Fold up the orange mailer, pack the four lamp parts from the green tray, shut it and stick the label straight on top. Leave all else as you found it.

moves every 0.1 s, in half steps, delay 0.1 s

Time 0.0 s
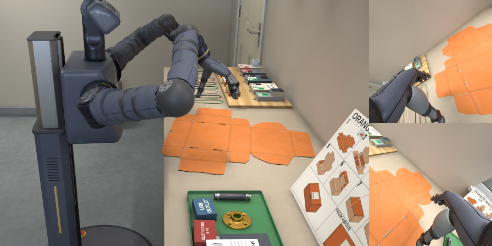C524 R531616566500600500599500513096t515488623i521606624m504606625r487607622l472604602e498591485 L512624658500600500401500487096t515512623i521394624m504394625r487393622l472396602e455603724

hold
R500496500 L500496500
R500486500e500486500 L500486500e500486500
R500472500e500470500 L500472500e500470500
R498458499e500458500 L500458500e500458500
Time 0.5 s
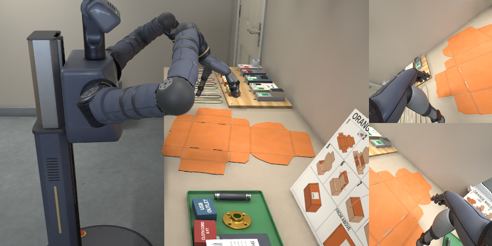C524 R531613566500600500599500513096t515488623i521606624m504606625r487607622l472604602e498590485 L513621658500600500401500487096t515512623i521394624m504394625r487393622l472396602e456602724

R498450499e499454502 L498450499e501454498
R500450500e499456502 L498450499e503456499
R500454500e501458503 L500454500e503458499
R500458500e500458500 L500458500e500458500
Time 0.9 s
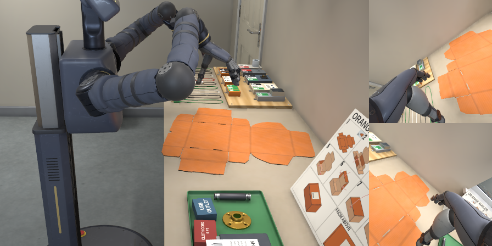C524 R530603566500600500599500513096t515488623i521606624m504606625r487607622l472604602e498580485 L512611658500600500401500487096t515512623i521394624m504394625r487393622l472396602e456593724

R500460500e500458500 L500460500e500458500
R500458500e500458500 L500458500e500458500
R500458500e500458500 L500458500e500458500
R500458500e500458500 L500458500e500458500
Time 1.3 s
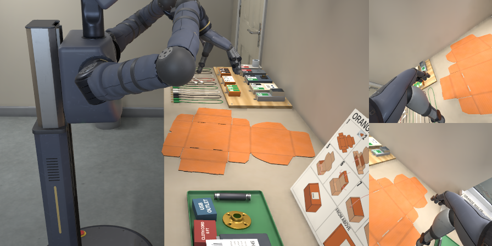C524 R531593566500600500599500513096t515488623i521606624m504606625r487607622l472604602e498571485 L513601658500600500401500487096t515512623i521394624m504394625r487393622l472396602e456583724

R500458500e500458500 L500458500e500458500
R500458500e500458500 L500458500e500458500
R500466500e501462498 L500466500e497462501
R500478500e501470498 L500478500e497470503
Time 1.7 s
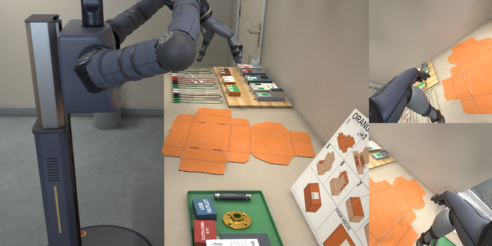C524 R531584566500600500599500513096t515488623i521606624m504606625r487607622l472604602e498560485 L513592658500600500401500487096t515512623i521394624m504394625r487393622l472396602e456572724

hold
R500498500 L500498500
hold
hold
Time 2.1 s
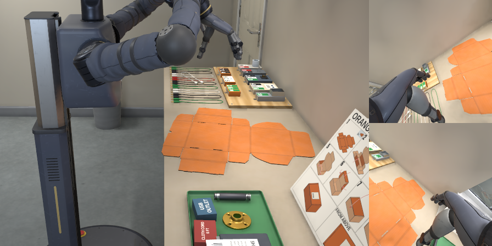C524 R531583566500600500599500513096t515488623i521606624m504606625r487607622l472604602e498558485 L513591658500600500401500487096t515512623i521394624m504394625r487393622l472396602e456571724

hold
B500500499
B500500490
B500500475
R499500497 B500500458
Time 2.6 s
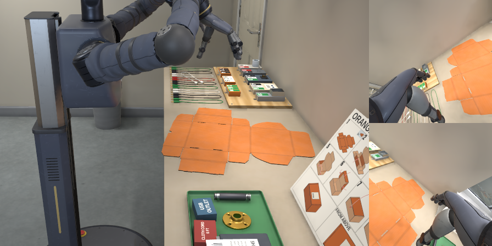C524 R530583564500600500599500511096t515488623i521606624m504606625r487607622l472604602e497558484 L514591657500600500401500489096t515512623i521394624m504394625r487393622l472396602e457570724

R500500494 B500500446
L500500494 B500500437
B500500432
R498500499 B500500431
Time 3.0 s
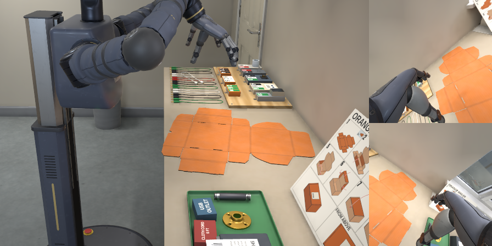C524 R524583545500600500600500494096t515488623i521606624m504606625r487607622l472604602e480558473 L524591639500600500400500506096t515512623i521394624m504394625r487393622l472396602e477570716

L500498500 B500500435
B500500443
B500500455
L499500504 B500500470
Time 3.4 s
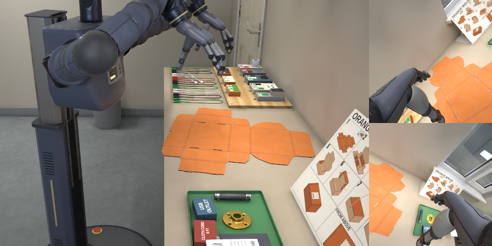C524 R513583525500600500597500476096t515488623i521606624m504606625r487607622l472604602e456558462 L531591617500600500403500524096t515512623i521394624m504394625r487393622l472396602e500570701

R501498504 B500500486
R502498507 L500500506 B494500503
B482500518
B467499531
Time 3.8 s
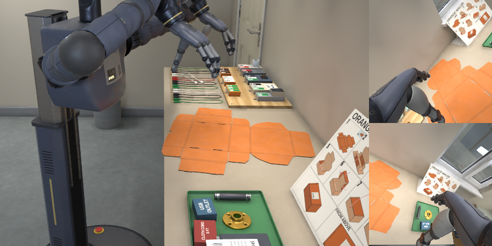C524 R511583524499600500597501474096t515488623i521606624m504606625r487607622l472604602e448558462 L529591616499600500403499526096t515512623i521394624m504394625r487393622l472396602e501570699

L487494506 B454498542
R487494506 B445498549
B442497551
L498500499 B443497551
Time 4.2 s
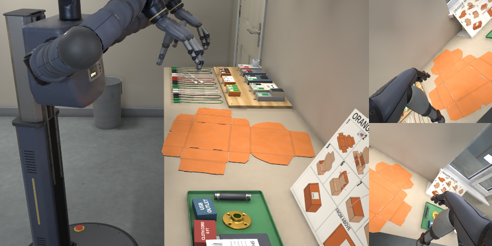C524 R498582541500600500599500486096t515488623i521606624m504606625r487607622l472604602e446558470 L505591635500600500401500515096t515512623i521394624m504394625r487393622l472396602e474571711

B448498546
B458498536
B471499526
L508502496 B485499512
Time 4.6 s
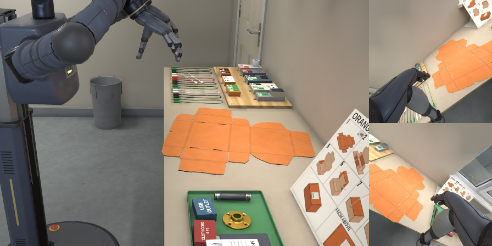C524 R483582557500600500600500499096t515488623i521606624m504606625r487607622l472604602e441558480 L477590651500600500400500501096t515512623i521394624m504394625r487393622l472396602e434571723

R510504495 L512504496
R510504495
hold
hold
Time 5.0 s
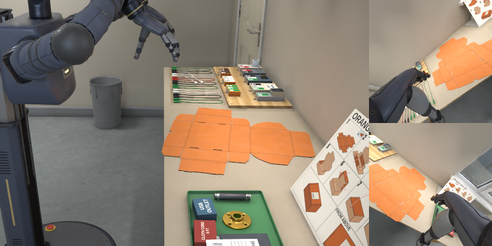C524 R482583557500600500600500500096t515488623i521606624m504606625r487607622l472604602e439558481 L477591651500600500400500500096t515512623i521394624m504394625r487393622l472396602e428571724

hold
hold
hold
hold
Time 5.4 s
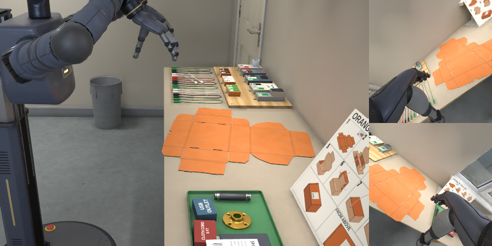C524 R481582558500600500600500500096t515488623i521606624m504606625r487607622l472604602e439558482 L476591651500600500400500500096t515512623i521394624m504394625r487393622l472396602e428571724

hold
B500500500
L500500500
L509502499500502500500
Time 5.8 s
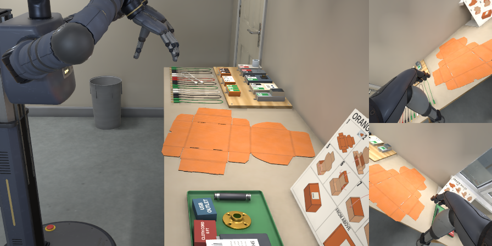C524 R482583557500600500600500500096t515488623i521606624m504606625r487607622l472604602e439558482 L476591651500600500400500500096t515512623i521394624m504394625r487393622l472396602e428571724

L520506496499506502500e512514496
L531512496499510502500e517522493
L539518497501512503500e524532491
L549524498501512503500e527536488
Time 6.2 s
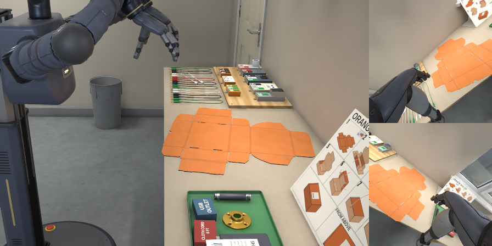C524 R482583557500600500600500500096t515488623i521606624m504606625r487607622l472604602e439558482 L481593651499600500400499506096t515512623i521394624m504394625r487393622l472396602e430573723

L558532499501514503500e527546488
L561542502499516504500e526556486
Re500500500 L563552507499514504500e522562484
L562562511501512504500e521564482
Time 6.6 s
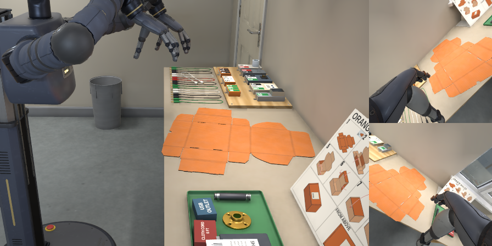C524 R482583557500600500600500500096t515488623i521606624m504606625r487607622l472604602e439558482 L493600651495600500401495516096t515512623i521394624m504394625r487393622l472396602e436583720

L559570514502512505500e513568486
L551576518502510505500e507570486
L543576521501508504500e500566487
L535572522501506504500e498558487
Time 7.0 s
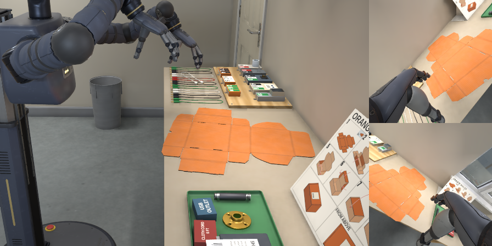C524 R482583557500600500600500500096t515488623i521606624m504606625r487607622l472604602e439558482 L506618655491600502404490525096t515512623i521394624m504394625r487393622l472396602e440601716

L525564519502506505500e498548487
L516552514503504503500e494538492
L509536510501502503500e495524496
L504516506
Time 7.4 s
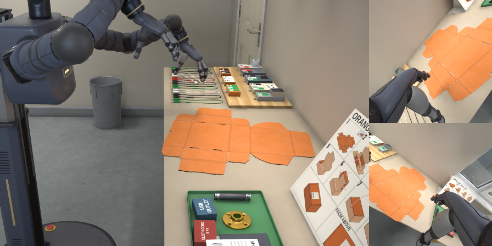C524 R482583557500600500600500500096t515488623i521606624m504606625r487607622l472604602e439558482 L510629658488599503405487528096t515512623i521394624m504394625r487393622l472396602e439608714

hold
L500500500
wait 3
R504506501
R510518501499500502500
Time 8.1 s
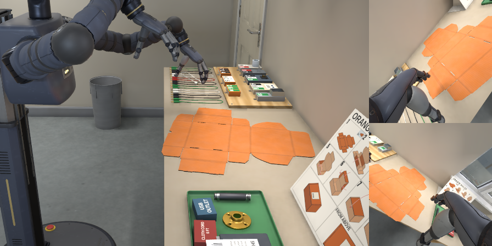C524 R482583557500600500600500500096t515488623i521606624m504606625r487607622l472604602e439558482 L511630659487599503405487528096t515512623i521394624m504394625r487393622l472396602e439610714

R518532502e518530502
R527544503501498504500e525546502
R531558502501498504500e526554505 L500500500
R534568501501500504500e524560504
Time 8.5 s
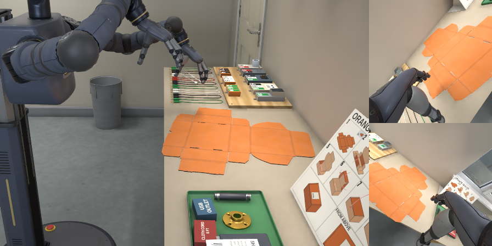C524 R485589558498600500600502501096t515488623i521606624m504606625r487607622l472604602e443564482 L511630659487599503405487528096t515512623i521394624m504394625r487393622l472396602e439609714

R531578502500500506500e523568506
R529584502500500506500e520578505
R525586500500500506500e515582505
R519586500500502506500e509578505 Le500498500
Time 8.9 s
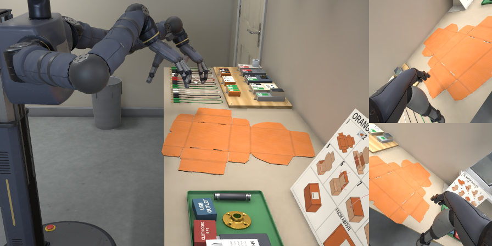C524 R492605558493600500600507501096t515488623i521606624m504606625r487607622l472604602e448578483 L511630659487599503405487528096t515512623i521394624m504394625r487393622l472396602e439610714

R513582498500502506500e502570505
R510574497501502504500e497564503
R505562498501502504500e495554502
R503546499e495542502
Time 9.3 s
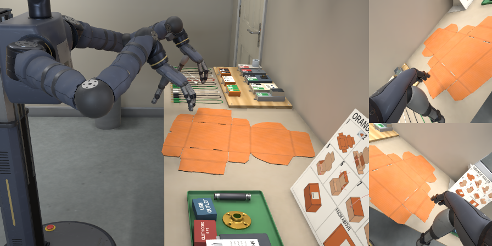C524 R495623558489599500599511500096t515488623i521606624m504606625r487607622l472604602e448594485 L511630659487599503405487528096t515512623i521394624m504394625r487393622l472396602e439609714

R500528500e496526501
R498514499
hold
hold
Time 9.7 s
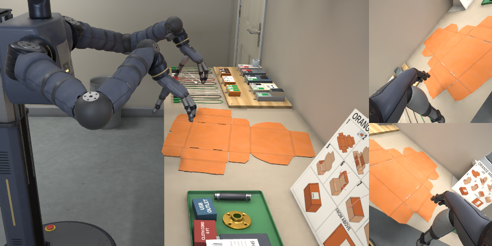C524 R496630558487599500599513499096t515488623i521606624m504606625r487607622l472604602e448600485 L511630659487599503405487528096t515512623i521394624m504394625r487393622l472396602e439609714

hold
Lt507496501i500497499m500499500
Lt537473501i501491496m500491499r500496499
Lt557443487i503475486m500478495r498487495l497496497
Lt549419467i505470479m500461483r496472485l494491493
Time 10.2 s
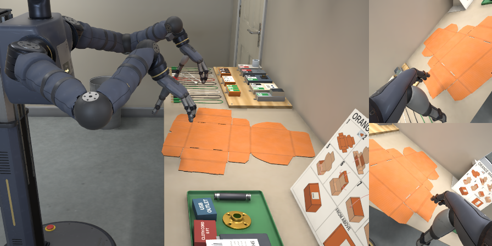C524 R496630558487599500599513499096t515488623i521606624m504606625r487607622l472604602e448600485 L511630659487599503405487528094t540498625i522389622m504388625r487391621l472395602e439609714

Lt510413453i505473478m500465479r496470480l490484486
Lt486440464i503484485l491484485
Lt479470483i501492491m500491491r499490491l494489489
Lt488490496i500496495r499495495
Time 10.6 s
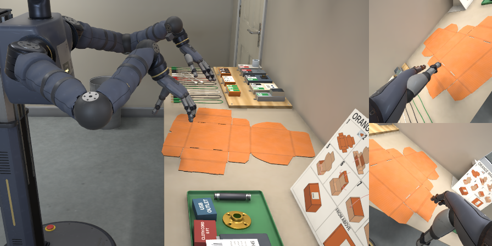C524 R496630558487599500599513499096t515488623i521606624m504606625r487607622l472604602e448600485 L511630659487599503405487528035t566404578i527359601m504349604r483359601l462381590e439609714

Lt493496499i500498497l498497496
Rt507504501i500503499m500501500
Rt537527501i501509496m500509499r500504499 Lt497498498
Rt558557487i503525486m500522495r499513495l497504497 Ll500499498
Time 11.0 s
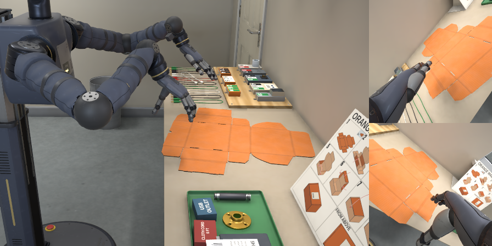C524 R496630558487599500599513499096t520491624i521607624m504607625r487607622l472604602e448600485 L511630659487599503405487528031t556397576i527356597m504346602r482355598l460378586e439609714

Rt549581467i505530479m500538483r496528485l494509493
Rt509587453i504527478m500535479r496531480l490516486
Rt486560464i503516485l491516485
Rt480530482m501509491r498511489l494511489
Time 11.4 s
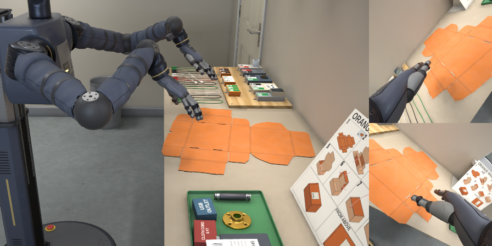C524 R496630558487599500599513499053t579571594i525635607m504644611r484634608l467611597e448600485 L511630659487599503405487528030t555396574i527356597m504346602r482355597l460379587e439609714

Rt489509495r499504495l497505494
R500500500499500502500t492505499l498503496
R513512494500500506500i500501498l499502497 L514512503502500505500
R532530486500500513500 L534530505504500512500
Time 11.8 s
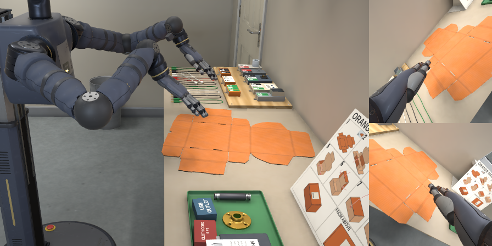C524 R496630558486599500599514499031t558602575i527643598m505653602r483645597l460622587e448600485 L511630659487599504405486528030t556396574i527356597m504346602r482355597l460379587e440609713

R550548477499500521500t499501499 L555548506506500519500
R563558471499500527500i500500499 L568558506509500524500
R568562468501500528500i500500499 L573562508508500526500
R567562470502500526500 L575562509508500526500
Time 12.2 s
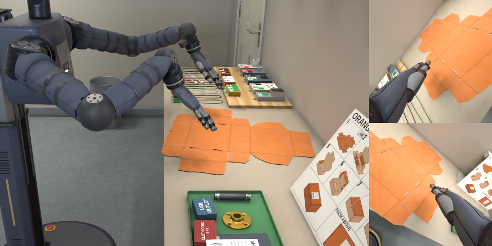C524 R505639553472596500596528499029t555604575i526641600m505653602r483645597l460621587e450603488 L521639660474596508408473527030t556396574i527356597m504346602r482355597l460379587e447610705

R560556472500500523500i500501499 L567556508507500522500
R550548477500500519500i500504495 L555548506507500517500
R533542484498502512500 L536542506505500510500
R513542492 L518542504503502503500
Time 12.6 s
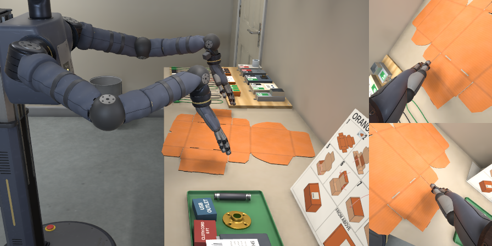C524 R518652547454589500589546500028t556604575i526640601m505653602r483645597l460621587e456606498 L535652662456589512415454525030t556396574i527356597m504346602r482355597l460379587e461607685

R501542498500500500500i501503496 L503542503
R496538501 L496540501500500500500
R489528501 L487530502
R480514502 L476516502
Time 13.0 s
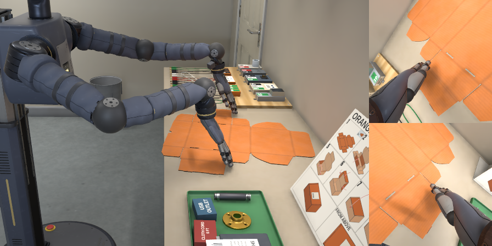C524 R519660547452588500588548499028t556604575i526640601m505653602r483645597l460621587e455609498 L536660663455588514416453525030t556396574i527356597m504346602r482355597l460379587e461609684

R473506504i500503496m500499502 L460506505m501501501
R469504504m500499502e491498484 L445504506m501503504
R470504502m500497504 L439504506m501504504
R470502502 L437502504m501504505
